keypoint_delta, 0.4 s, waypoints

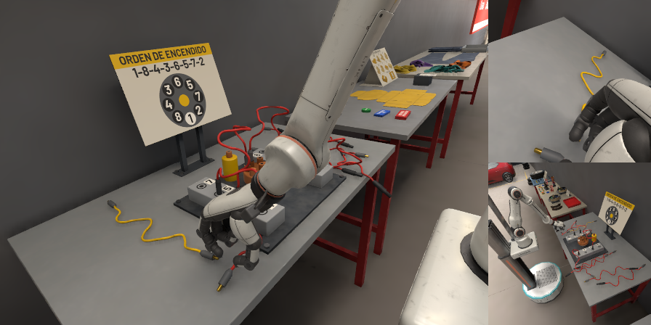R -64 447 466, -5 100 -6, -82 0 58, 15, tips 24 41 155, 24 93 157, 9 62 105, -14 57 94, -31 56 85. Base. Camera 1328, -3 43 90, 100 7 0

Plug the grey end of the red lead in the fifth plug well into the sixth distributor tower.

R499521498501500501501500501t500500500i500500500m500499500r500500500l500500499 B500500500
